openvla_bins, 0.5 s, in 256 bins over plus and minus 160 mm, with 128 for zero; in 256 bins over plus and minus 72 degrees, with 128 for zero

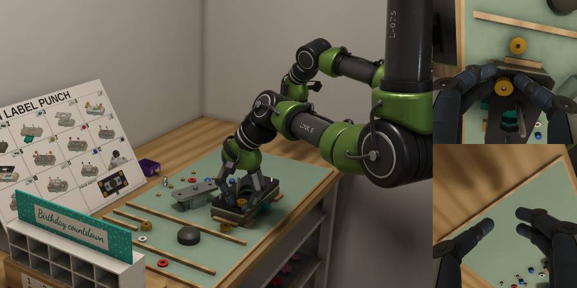R 218 -49 1532, -2 93 37, 48 34 -81, 27, tips 0 -23 145, 12 22 146, -12 22 146. L 52 129 1193, -2 93 37, -89 -18 41, 22, tips 0 20 145, 12 -19 147, -12 -19 147. Base. Camera 630, 2 -93 -37

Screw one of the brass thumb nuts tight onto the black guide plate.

128 128 128 128 128 128 56 128 128 128 128 128 128 128 128 128 132 125 137 129 88 112 56 128 130 129 128 125 128 128 125 128 128 128 128
